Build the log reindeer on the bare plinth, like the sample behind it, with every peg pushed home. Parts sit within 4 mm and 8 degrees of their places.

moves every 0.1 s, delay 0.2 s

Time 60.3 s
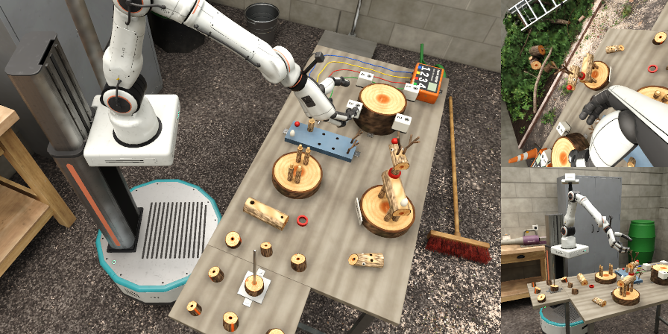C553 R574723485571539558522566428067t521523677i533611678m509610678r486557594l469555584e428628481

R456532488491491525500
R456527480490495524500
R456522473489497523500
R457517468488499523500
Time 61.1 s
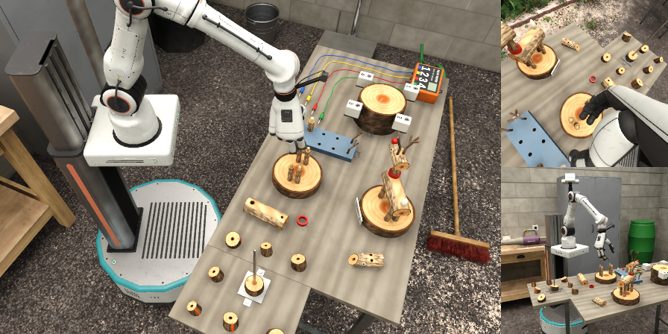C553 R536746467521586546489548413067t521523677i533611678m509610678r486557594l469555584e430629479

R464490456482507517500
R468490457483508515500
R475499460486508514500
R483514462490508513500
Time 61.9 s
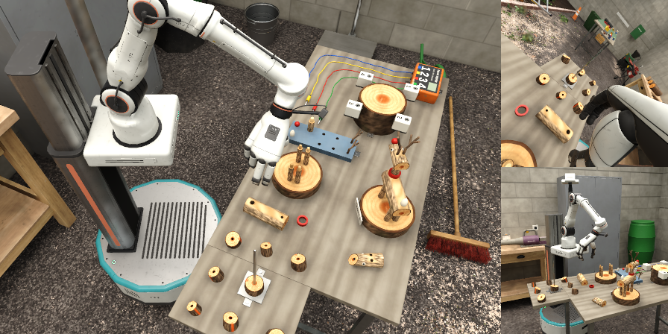C553 R512750432488599511458505409067t521523677i533611678m509610678r486557594l469555584e441634475

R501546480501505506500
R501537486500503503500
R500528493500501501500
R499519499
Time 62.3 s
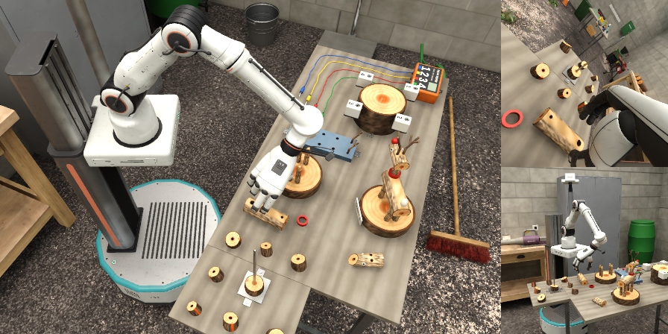C553 R512774420476596515449501414067t521523677i533611678m509610678r486557594l469555584e461651465

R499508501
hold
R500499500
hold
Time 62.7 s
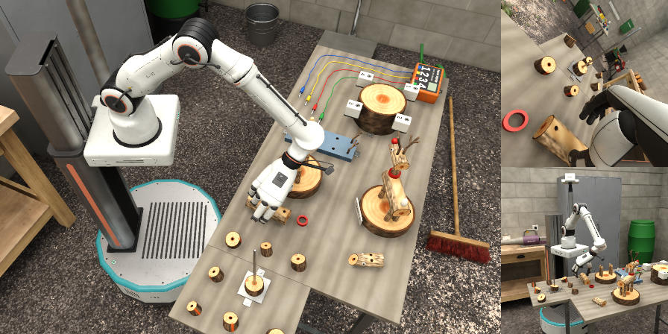C553 R512781419475596515449501414068t521522677i533611678m509610678r486557594l469555584e463654464

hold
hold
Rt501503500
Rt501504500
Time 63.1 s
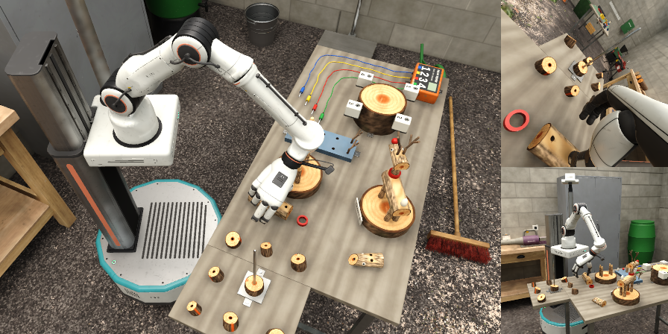C553 R513781419476596515449501414070t521520677i533611678m509610678r486557594l469555584e463654464

R498499502499500500500
R498495514498501498500t502505500
R499490529496502496500
R500484543495502494500t500501500
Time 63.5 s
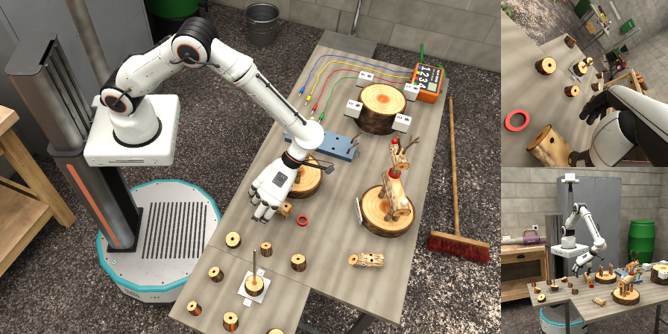C553 R513781420476596515449501414069t521521677i533611678m509610678r486557594l469555584e462652465

R500481552494502492500t499499500
R500480555494503491500
R499480555495503492500
R500482550496503493500t500499500
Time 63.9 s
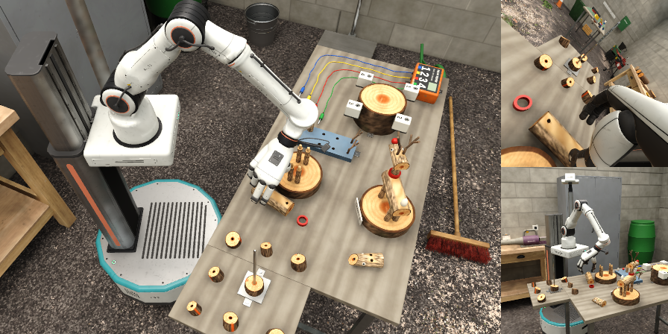C553 R514774439487599507446499416066t521524677i533611678m509610678r486557594l469555584e455644477

R500485543497502494500
R500489532498502495500
R499492521499501497500
R499496510
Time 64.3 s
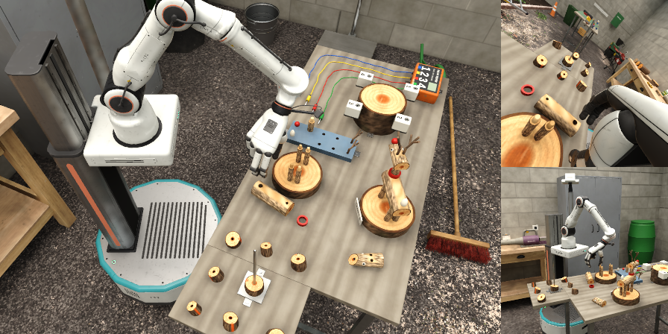C553 R515767459498600500443499418067t521523677i533611678m509610678r486557594l469555584e449639486

R499498503
hold
hold
B500496500
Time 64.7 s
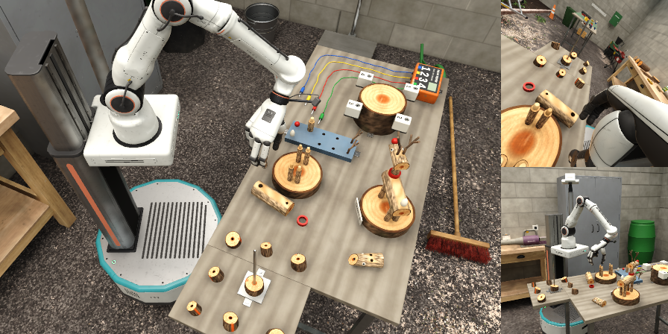C553 R515766463500600499443499418067t521523677i533611678m509610678r486557594l469555584e449638487

B501484500
B501468500
B501455500
B502448500
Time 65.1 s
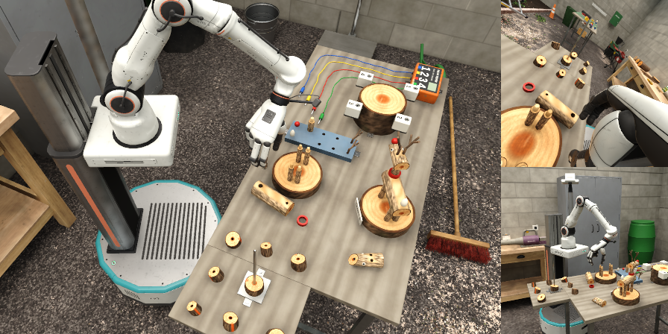C553 R515766460500600499443499418067t521523677i533611678m509610678r486557594l469555584e449638481

B502447500
B502454500
B501466500
B500482500
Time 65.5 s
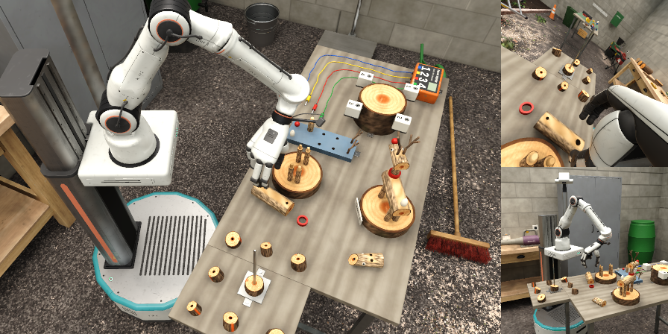C553 R516766439500600500443500418067t521523677i533611678m509610678r486557594l469555584e450638464

hold
hold
hold
hold
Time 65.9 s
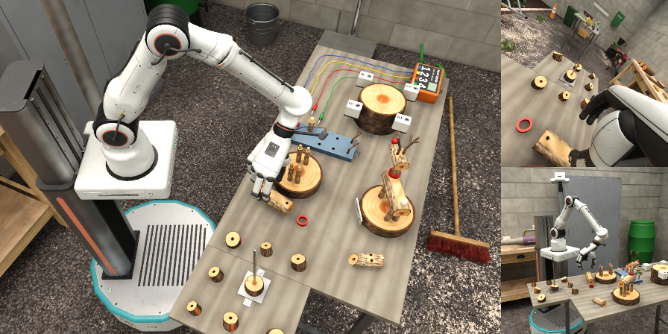C553 R516766430500600500443500418067t521523677i533611678m509610678r486557594l469555584e450638454

hold
hold
hold
R500504500502501503500
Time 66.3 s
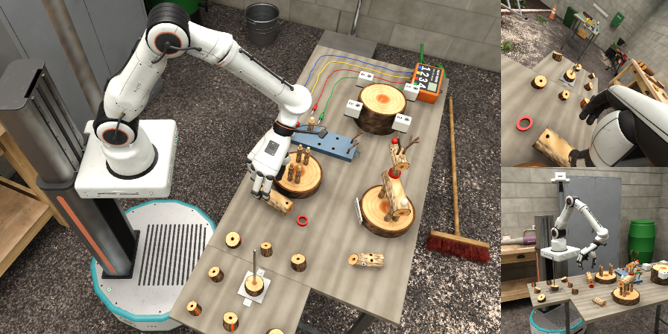C553 R516766430500600500443500418067t521523677i533611678m509610678r486557594l469555584e450638454

R500509500505502506500
R501512500507503508500
R501513500507503509500
R501513500507502509500
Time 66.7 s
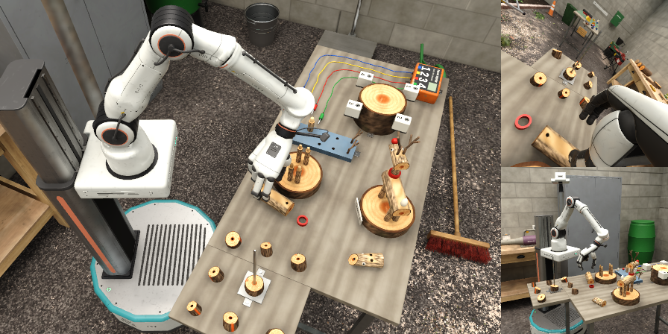C553 R516768431494600505441500419067t521523677i533611678m509610678r486557594l469555584e455642453

R501513501507502509500
R500514500505502507500
R500516500504502505500
R499517500
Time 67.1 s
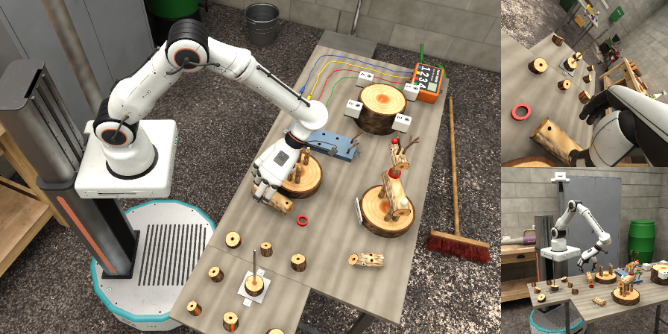C553 R516774431480597515438500421067t521523677i533611678m509610678r486557594l469555584e464650450

R499516500
R499512500
R499507499
R499503499
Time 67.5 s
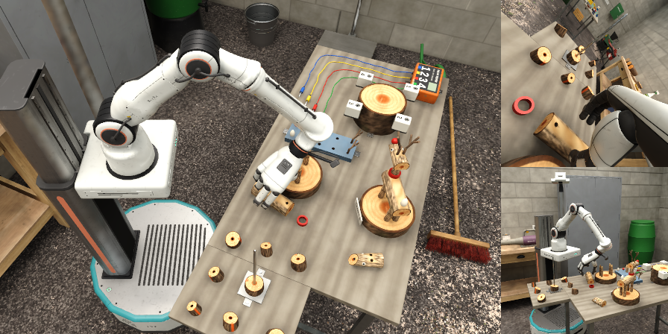C553 R516782432477596518437500422067t521523677i533611678m509610678r486557594l469555584e468654450

R498502498
R496501496
R495500494
R494499493
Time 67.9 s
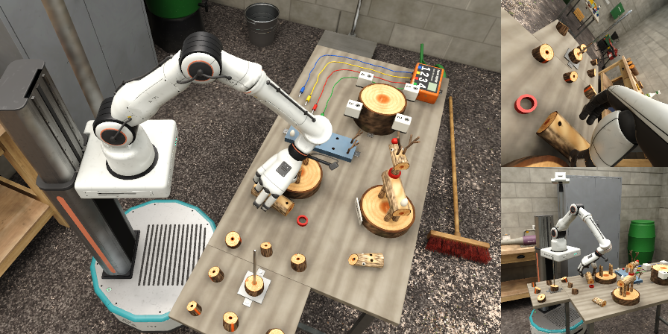C553 R516784431477596518437500422067t521523677i533611678m509610678r486557594l469555584e468654449

R492499492
R491500491
R492500491
Rt501502500
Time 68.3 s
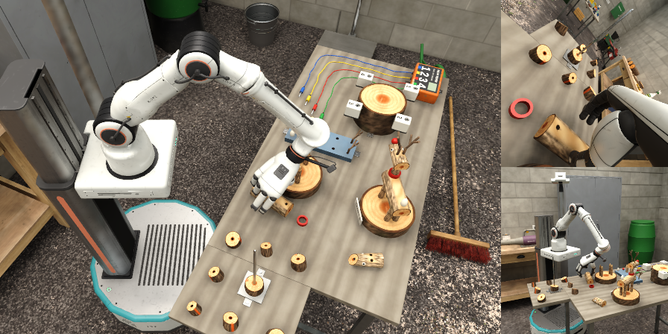C553 R514783429478596518437500422069t521521677i533611678m509610678r486557594l469555584e467653448

R498500498t501503500
hold
Rt501503500
R499500500
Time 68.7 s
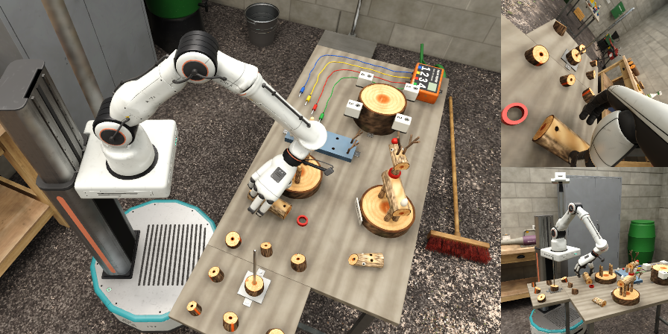C553 R512784426478596518437500422068t521521677i533611678m509610678r486557594l469555584e466652447

R502501506500497501500
R505503512500494501500
R505508510500495500500
R502511505500497500500t500499500
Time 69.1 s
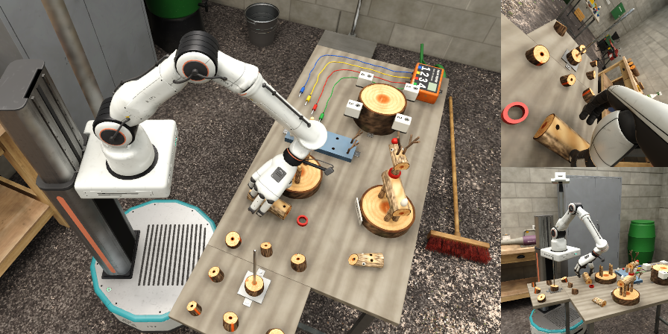C553 R513784428476596518440500420066t521524677i533611678m509610678r486557594l469555584e467653449

R500513501
R500512500
R499507500t500499500
R499501500
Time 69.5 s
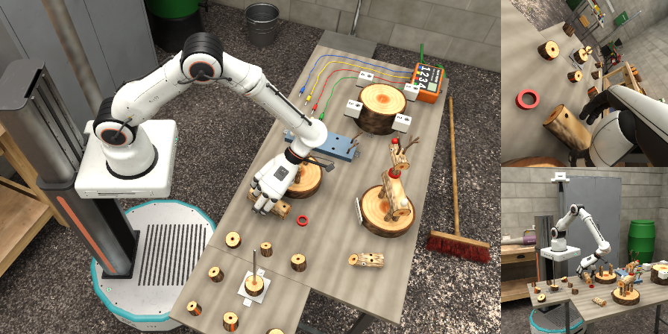C553 R514789430475595516443499418066t521523677i533611678m509610678r486557594l469555584e470657450

hold
hold
Rt500503500i500497500m500498500
Rt500505500i500495500m500495500
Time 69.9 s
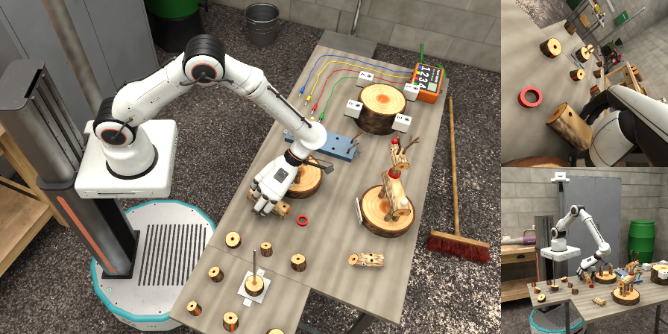C553 R514790430475596517443499418067t521523677i533611678m509610678r486557594l469555584e470657450

Rt500505500i500495500
Rt500499500i500495500m500495500
Rt500498500i500495500m500495500
Ri500495500m500495500
Ri500495500m500496500
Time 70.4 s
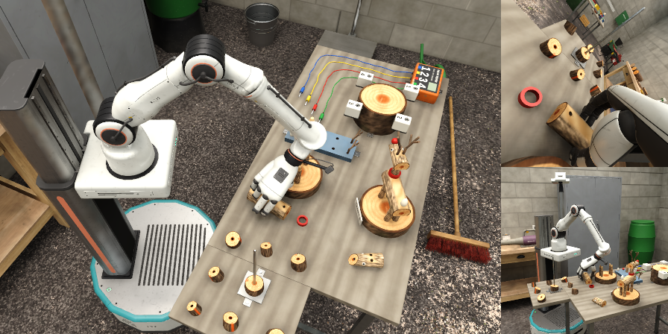C553 R514790430475596517443499418058t521525677i533604678m509604678r486557594l469555584e470657450

Ri500495500m500496500
Rt500504500i500499500m500499500
Rt501514498i500496499m500497499r500501497l501500498
Rt502524496i499491498m500492497r500500496l501501496
